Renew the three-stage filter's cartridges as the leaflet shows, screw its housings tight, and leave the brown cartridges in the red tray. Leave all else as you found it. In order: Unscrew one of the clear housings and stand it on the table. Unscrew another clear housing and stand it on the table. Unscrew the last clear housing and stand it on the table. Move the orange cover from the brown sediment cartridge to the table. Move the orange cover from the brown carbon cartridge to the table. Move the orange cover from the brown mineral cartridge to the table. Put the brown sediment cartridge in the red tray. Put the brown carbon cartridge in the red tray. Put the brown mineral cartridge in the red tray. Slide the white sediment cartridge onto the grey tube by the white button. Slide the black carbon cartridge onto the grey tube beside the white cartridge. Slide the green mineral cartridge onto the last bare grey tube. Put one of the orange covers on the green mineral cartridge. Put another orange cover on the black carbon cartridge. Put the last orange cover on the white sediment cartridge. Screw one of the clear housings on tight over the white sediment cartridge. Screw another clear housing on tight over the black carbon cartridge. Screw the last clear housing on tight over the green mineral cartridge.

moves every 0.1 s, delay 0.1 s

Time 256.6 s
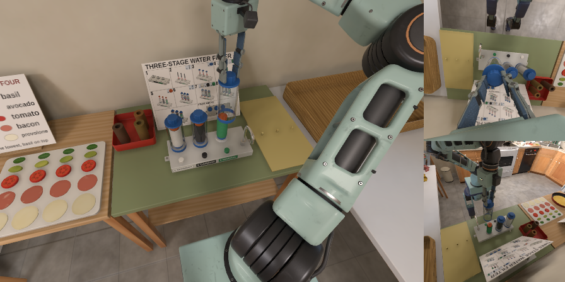C552 R514584381500600499418499443037e575538320 E485552

R496507520
R499506507e500506505
hold
hold
hold
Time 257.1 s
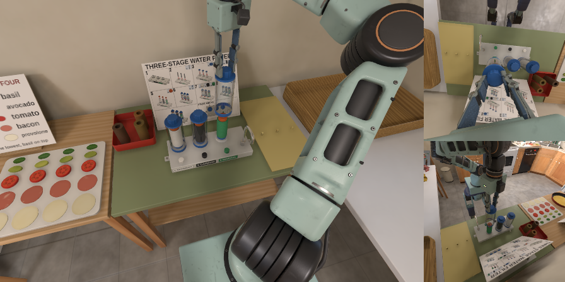C552 R512586388500600500418500443037e570541327 E485552

hold
R500500500
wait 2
R500511500
R500524500
R501533500
R500536500
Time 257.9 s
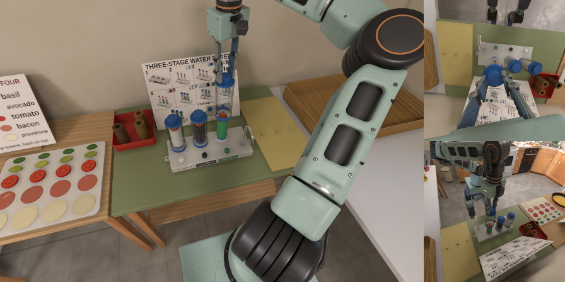C552 R512593389501600500418501443037e571542327 E485552

R500539499e511517504
R500539500e511518504
R500538500e509517504
R500536500e508517504
R500529499
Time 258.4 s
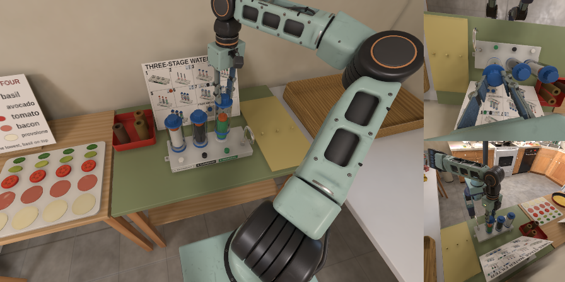C552 R512615389500600500418500443037e576551329 E485552

R500521499
R500513500
R500510500
R500505500
hold
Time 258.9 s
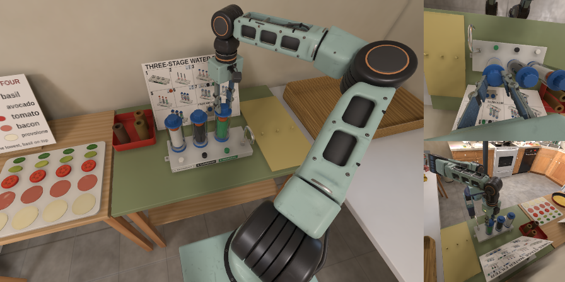C552 R512624388500600500418500443037e578556331 E485552

hold
R500501501500507500500
R500501501500516500500
R500501501500532500500e498492497
R500502501500547500500
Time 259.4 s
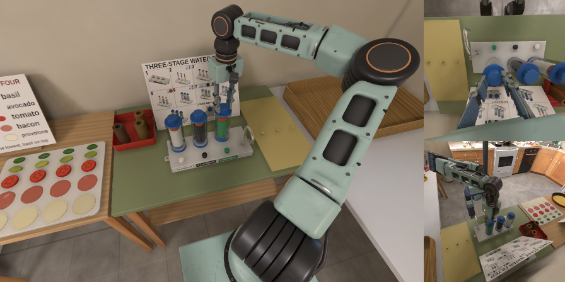C552 R512624388500600500409500459037e578554330 E485552

R500502501500554500500e495485495
R500502501500556500500
R499502501500556500500e493483494
R499502501500555500500
R499502501500554499500e491483494
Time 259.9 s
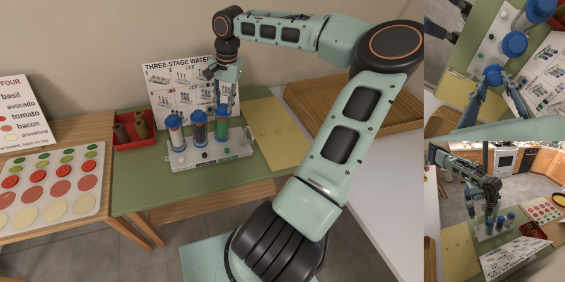C552 R513624389500600500417500556037e575546327 E485552

R499502500500554499500
R499502500500555499500e488483494
R499502501500555499500
R499502501500556499500
R499502501500555499500e485484495
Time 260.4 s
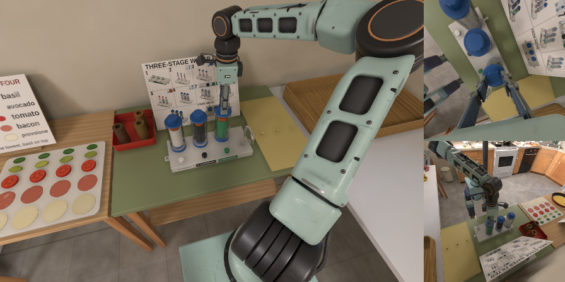C552 R513624389500600500507500600037e569536324 E485552

R499502500500555500500
R499502500500555500500
R499502501500554500500e483486495
R499502500500555500500
R499502500500555500500e482487496
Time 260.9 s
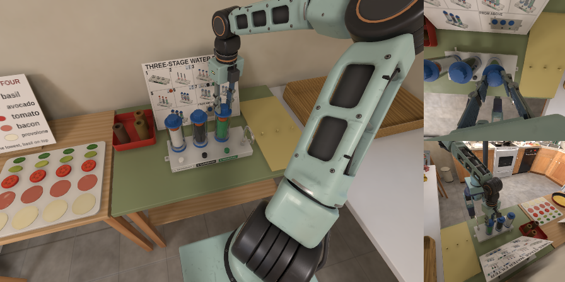C552 R513624389500600500590500544037e560527320 E485552

R499502500500554500500
R499502500500555500500e482490497
R499502500499555499500
R499502500499555499500
R499502500500555499500e483493497
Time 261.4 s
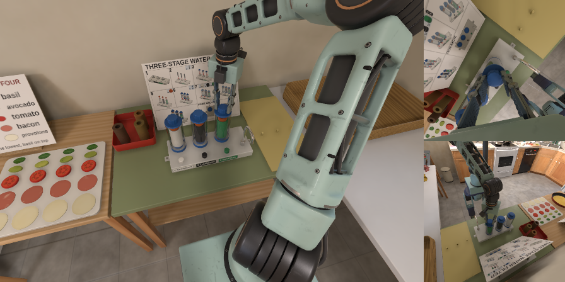C552 R512624389500600500584500445037e551521317 E485552

R499502500500555499500
R499502500499555499500
R499502500499555499500
R499502500499555499500e486496499
R499502500499555499500
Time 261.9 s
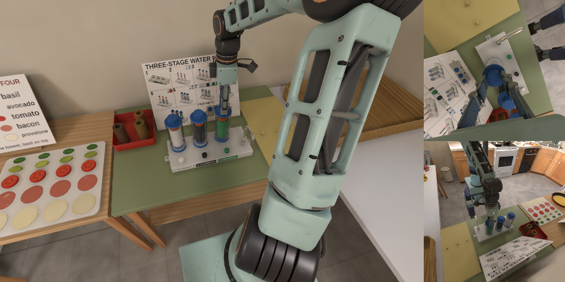C552 R512624389500600501495501400037e541516314 E485552

R499502500499555500500
R499502500499555500500
R499503500499551500500
R499502500499531500500
R499502500499511500500
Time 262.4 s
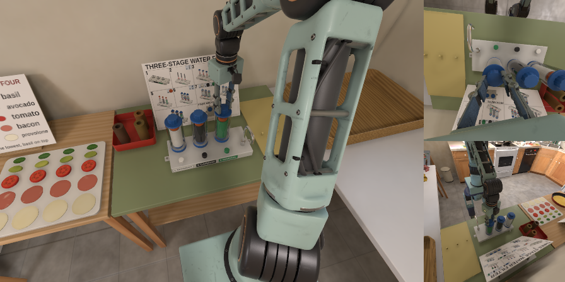C552 R512624389500600501415500448037e534514313 E485552

hold
hold
R499503500499500500513
hold
hold
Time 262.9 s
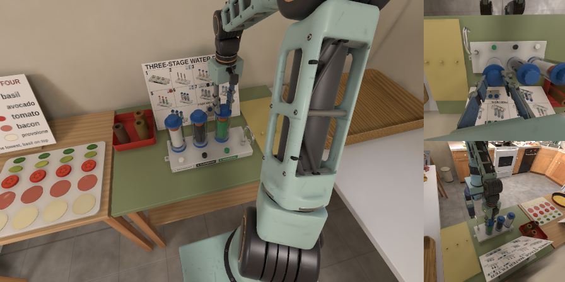C552 R512625389500600500412500452041e533514313 E485552

R500500499500499500500
R500499499500498500500
R500500500500493500500
R500500500500484500500
R500500500500468500500
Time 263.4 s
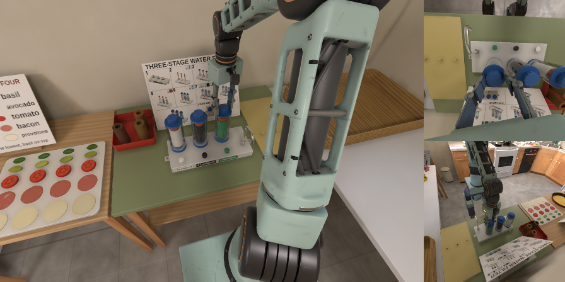C552 R512625388500600500416500445050e533515313 E485552

R500500500500453500500e513503502
R500500500500447501500
R501500500500446501500
R500500500500445500500
R500500500500446500500e515506504
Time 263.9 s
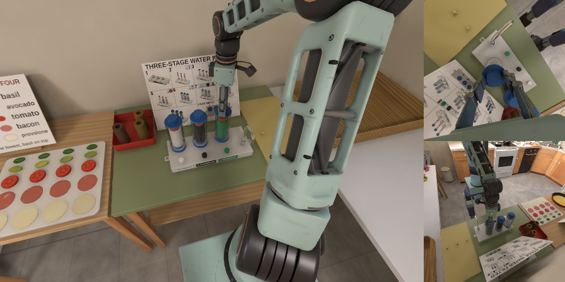C552 R512625388500600500493500400050e539516314 E485552

R500500500500446500500
R501500500500445500500
R499500500499446500500e517508506
R500500501499446500500
R501500501500445501500
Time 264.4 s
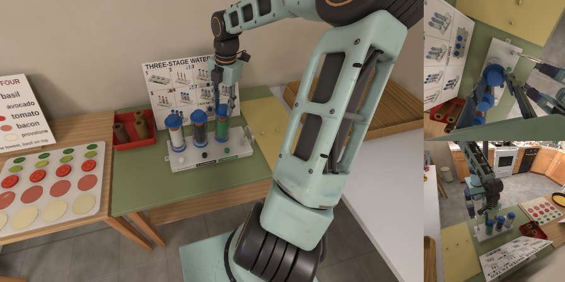C552 R512625388501600500582499443050e547519316 E485552

R500500500500446501500e518510504
R500500499500445500500
R500500500500446500500e518512506
R500500500500446500500
R500500500500445500500
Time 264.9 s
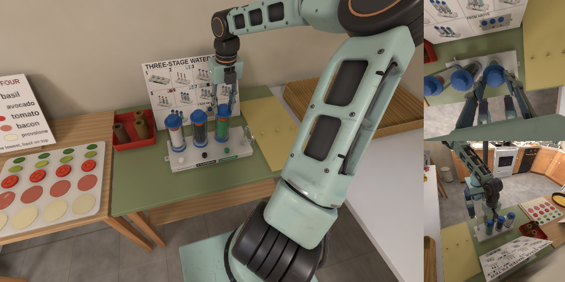C552 R512625388500600500591500542050e557524318 E485552

R500500500499445500500e517516508
R500500500499445500500
R500500501500445500500e517518507
R500500500500445500500
R500500500500445500500
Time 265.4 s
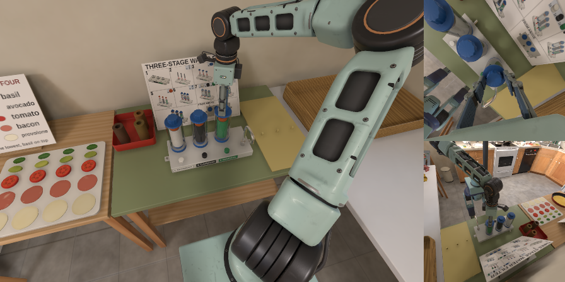C552 R512625388500600500509500600050e566533322 E485552

R500500500500446500500e514518507
R499500500500445500500
R500501500500445500500
R500501500500445500500e510519507
R500500500499446500500
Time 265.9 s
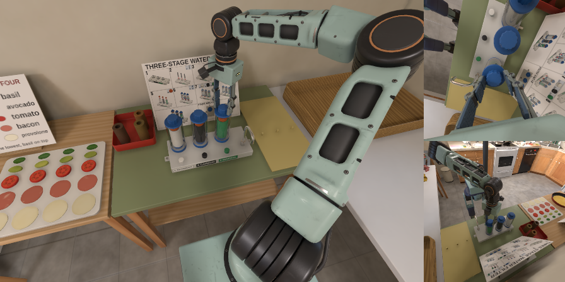C552 R512625388500600500418500557050e573542326 E485552

R500500500499446500500e508519507
R499500500500446500500
R500500500500446500500
R500500500500450500500e506516505
R500500500500468501500
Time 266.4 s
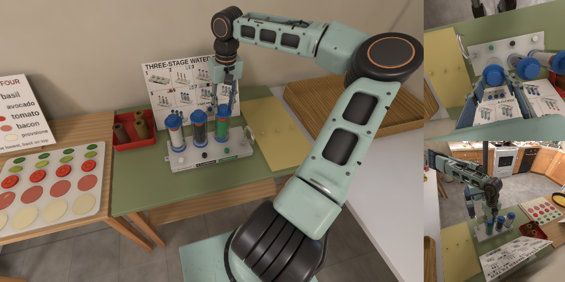C552 R512625388501600500409501459050e577552329 E485552

hold
hold
R499500500500500499477
hold
R500500500
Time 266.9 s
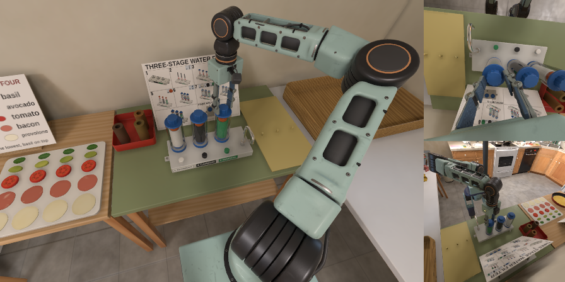C552 R512625388500600500418500443044e578555330 E485552

hold
hold
hold
R500500499500502501500
R500500499500507501500
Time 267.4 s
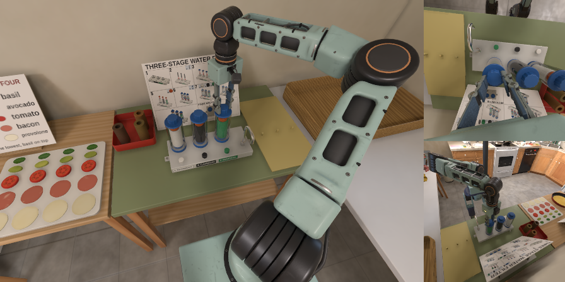C552 R512625388501600500418501443037e578555330 E485552

R500500500500515500500
R500500499499532500500e497493498
R500500499500548500500
R500500499500553500500
R499500499500554500500e493484495
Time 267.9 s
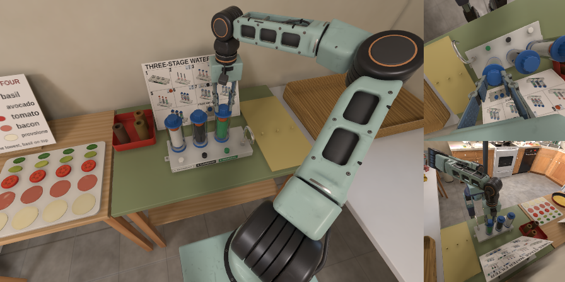C552 R513625388500600500400501496037e577551328 E485552

R499500499500556500500
R499500499500555500500
R499501499500555500500e490483494
R498501499500555500500
R498501499500555500500
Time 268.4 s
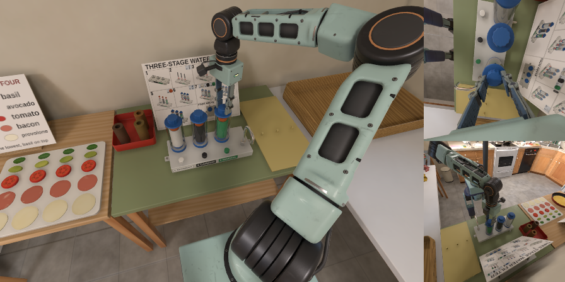C552 R513625388501600500446500584037e572541325 E485552

R498501499500555500500e488484494
R498501500500555500500
R498501500500555500500
R498501500500555500500e484484494
R498501500500555500500
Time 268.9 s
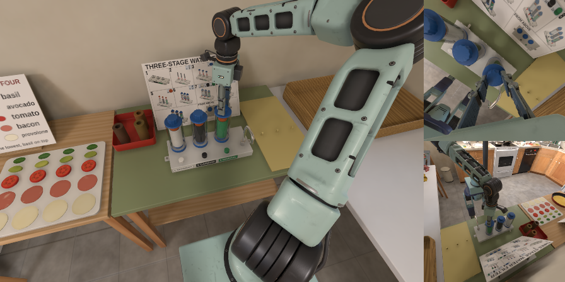C552 R513625388500600500546500589037e565531322 E485552

R498501501500555500500e483486495
R498501501500555499500
R498501501500555499500e482488495
R499501501500554499500
R499501501501555499500
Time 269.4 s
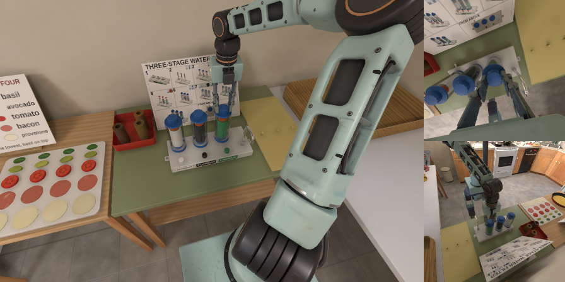C552 R513625388500600500600500504037e556524319 E485552

R499501501500555499500e482490495
R499501501500554499500
R500501501500554499500
R500501501500555499500e484493498
R500501501500555498500
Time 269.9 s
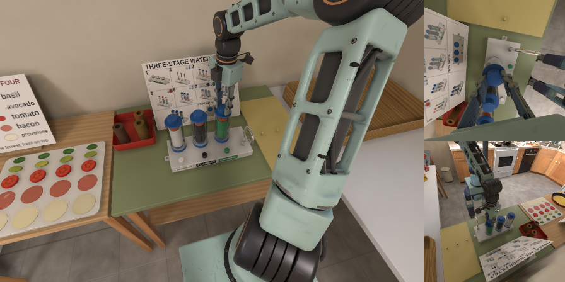C552 R512625388499600500555501416037e546518316 E485552

R500501500499555498500
R500502500499556499500e485497499
R500502500499554499500
R500502500499555499500
R500502499499554500500e489499500
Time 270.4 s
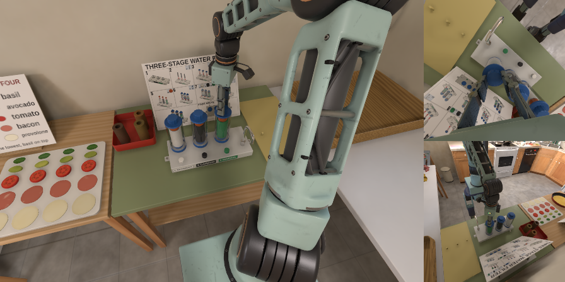C552 R512625389500600501455501411037e537515314 E485552

R500502499499551500500
R500501499499532500500
hold
hold
hold
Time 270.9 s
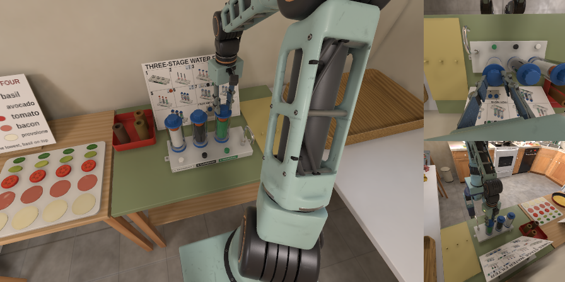C552 R512625389500600501412501452037e533514313 E485552

R500501499499500500512
hold
hold
hold
R500500500500496500500
R500500500500489500500
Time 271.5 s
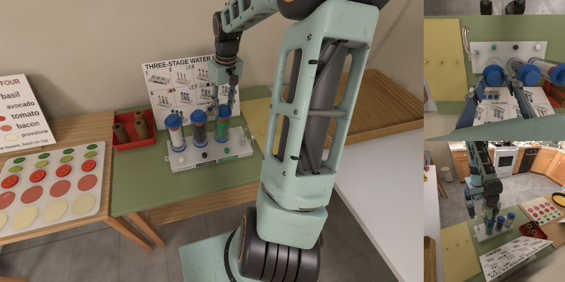C552 R512625388500600500412500452049e533514313 E485552

R500500500500476500500
R500500500500460500500
R500500500500449501500e515504503
R500500500499446501500
R501500500500445500500
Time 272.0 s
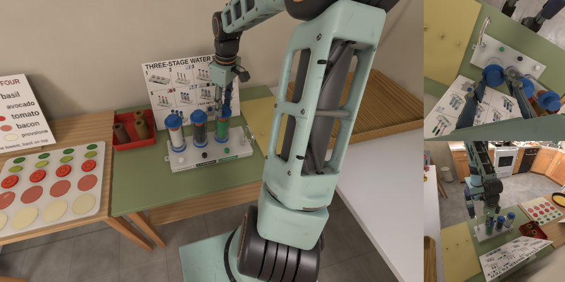C552 R512625388500600500452500412049e537515314 E485552

R500500500500445500500e515505503
R500500500500445500500
R500500501500445501500
R499500500500446501500e517507505
R500500500500445500500
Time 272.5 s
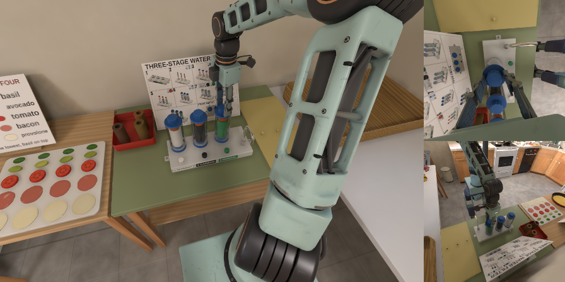C552 R512625388500600500552500415049e544518315 E485552

R501501500500446500500
R500500500499446500500e518511506
R500500500499446500500
R500500500500446500500
R499500500500445501500e518513506
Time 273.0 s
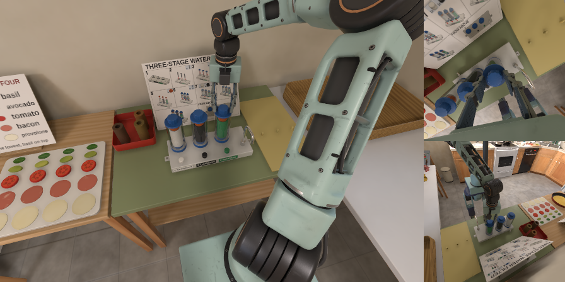C552 R512625388500600500600500502049e554523318 E485552

R500500500500446500500
R501501501500446500500e518515507
R499500499500445500500
R500500500500445500500e517517507
R500500500500445500500
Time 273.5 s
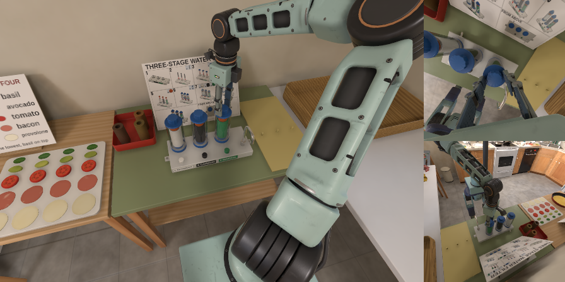C552 R512625388500600500549500587049e563530321 E485552

R500501500499446500500
R500500500499445500500e514519507
R500500501500446500500
R501500500500445500500e513519506
R500500500500445500500
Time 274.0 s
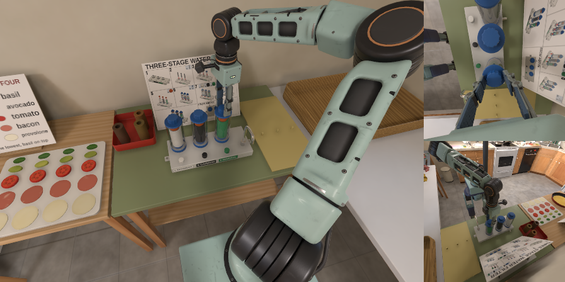C552 R512625388500600500449500586049e571540325 E485552

R500501500500446500500
R500500500500446500500e509518506
R500500500500445500500
R500500500500446500500
R499500500500446500500e506518506
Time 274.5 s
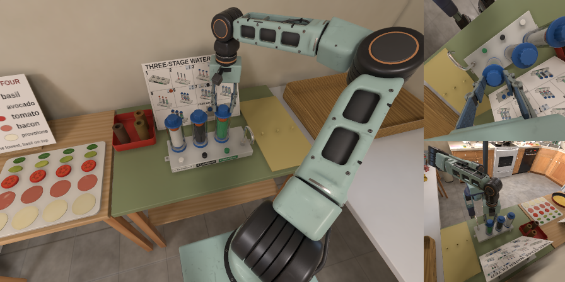C552 R512625388500600500400500499049e576550328 E485552

R500500500500458500500
R501501500500479500500
R500500500
hold
R500500500500501500477
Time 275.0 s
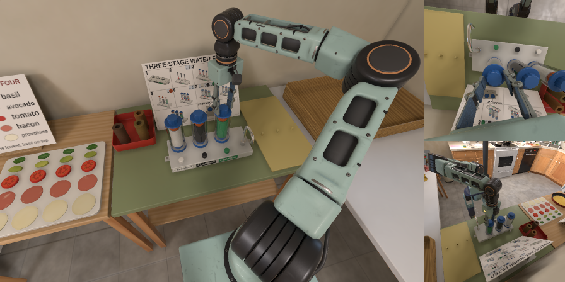C552 R512625388500600500418500443049e578555330 E485552

hold
hold
hold
hold
hold
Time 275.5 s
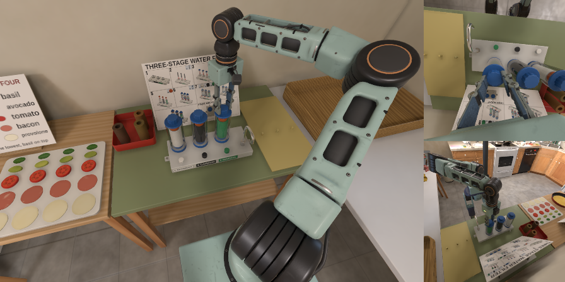C552 R512625388500600501418500443037e578555330 E485552

R499500500499503500500
R499500500499507500500
R500500500500520500500
R500501500500539500500e497490497
R499501500500551500500
